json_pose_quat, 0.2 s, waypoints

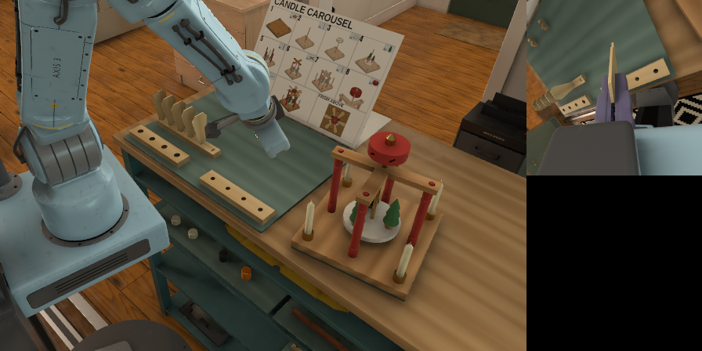R 412 -135 191, 46 22 -86, -14 -94 -32, 2. Base. Camera -30 -710 710, 45 61 -65, 81 -59 1
{"arm": {"position": [0.412, -0.135, 0.191], "rotation": [0.142, -0.959, 0.108, -0.222], "gripper": 0.002}, "base": [0.000, 0.000, 0.000]}

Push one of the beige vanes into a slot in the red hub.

{"arm": {"position": [0.403, -0.165, 0.201], "rotation": [0.170, -0.935, 0.146, -0.276], "gripper": 0.000}, "base": [0.000, 0.000, -0.001]}
